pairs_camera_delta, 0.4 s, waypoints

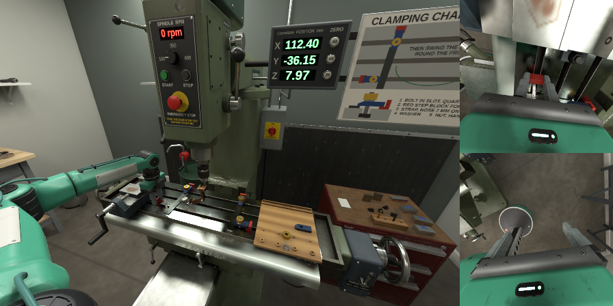R 538 168 42, 0 91 41, 85 22 -48, 110. L -338 217 784, 0 91 41, 31 -39 87, 29. Base. Head 32 24. Camera 552, 0 -91 -41

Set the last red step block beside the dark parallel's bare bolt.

R: position x=+0 y=+0 z=+0 rotation rx=+0.0 ry=+0.0 rz=+0.1 | L: position x=+1 y=+2 z=+1 rotation rx=-0.1 ry=-0.2 rz=-0.1 grip=-28 | base forward=+0 left=+0 turn_left=+0.0
